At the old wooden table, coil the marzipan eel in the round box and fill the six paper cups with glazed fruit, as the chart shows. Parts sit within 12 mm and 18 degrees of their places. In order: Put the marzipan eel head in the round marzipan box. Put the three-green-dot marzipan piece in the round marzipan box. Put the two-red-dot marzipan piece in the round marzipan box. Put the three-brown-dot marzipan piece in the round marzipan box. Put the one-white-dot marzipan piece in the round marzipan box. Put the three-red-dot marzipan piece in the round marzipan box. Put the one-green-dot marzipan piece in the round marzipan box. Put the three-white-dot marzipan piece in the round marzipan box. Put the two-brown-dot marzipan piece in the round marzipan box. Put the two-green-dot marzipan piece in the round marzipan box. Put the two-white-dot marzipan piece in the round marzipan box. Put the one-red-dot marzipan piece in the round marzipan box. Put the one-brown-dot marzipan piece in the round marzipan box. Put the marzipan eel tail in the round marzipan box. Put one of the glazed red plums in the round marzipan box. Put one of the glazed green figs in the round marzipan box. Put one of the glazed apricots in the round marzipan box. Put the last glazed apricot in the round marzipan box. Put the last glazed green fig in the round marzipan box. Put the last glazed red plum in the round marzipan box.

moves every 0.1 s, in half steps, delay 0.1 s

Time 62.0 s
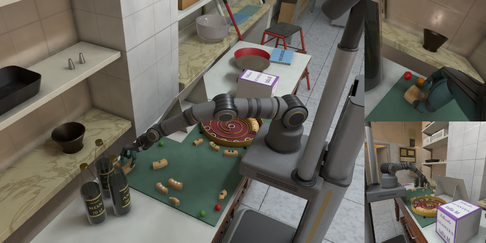C538 R438752497477592469419500559026t513513604i513566606m505536562e538670487

R501524502t500505500i500495500
R501516502t500505500i500495500
Rt500504500i500494500
Rt500504500i500494500
Rt500501500i500498500
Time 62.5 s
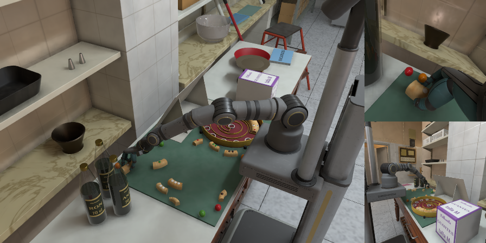C538 R438755497477592468419500559018t513518605i513560606m505536562e538673488

R501500502t501506499i501494499m500500499
Rt501511498i502489497m500500497
Rt501513497i502486496
Rm500500497
Rt501514497i501486497m500500497
R501496502
R501490502m500500497
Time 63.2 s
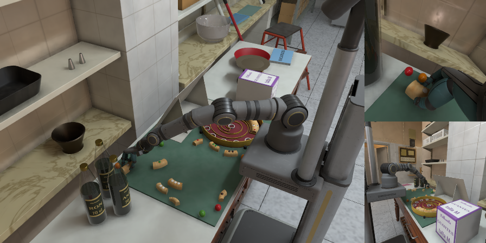C538 R438755497477592468419500559015t513519604i513558605m505536558e538673488

R501476502
R502460503
R511446505500496500500m500500498
R527440510500492500500
R558442522499484498500
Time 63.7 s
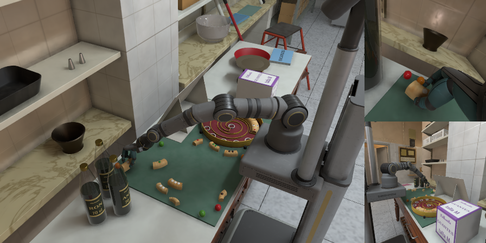C538 R439748498477592468418500558015t513519605i513558606m505536554e539663489

R589446527499474498500m500501499
R614456531499462498500
R628464530500456500500
R635476532500452500500
R637488531500452500500
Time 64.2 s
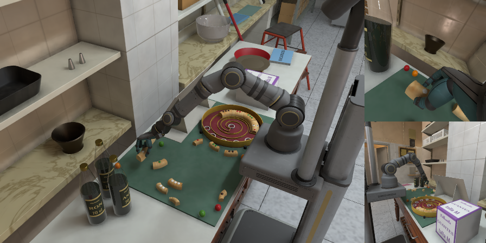C538 R461739504486592464407500537016t513519605i513558606m505537553e553643520

R636498534499452498500
R636506534497454500500
R638514536497454500500
R638522536497454500500
R629526534497456500500
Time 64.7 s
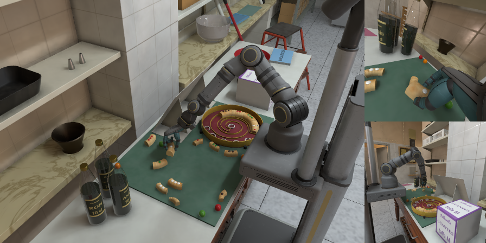C538 R492739511499592462400500502016t513519605i513558606m505537553e578645545

R618528530499460498500
R591522523499470498500
R563518516499480498500
R531510509499488498500
hold
